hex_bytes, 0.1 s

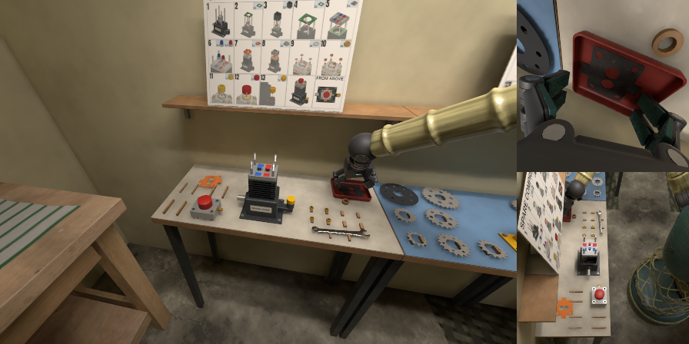R 370 474 608, 25 88 40, -96 20 18, 106. Camera 508, 0 57 82, 100 0 0

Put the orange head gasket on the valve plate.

7CE7DF788800800800062
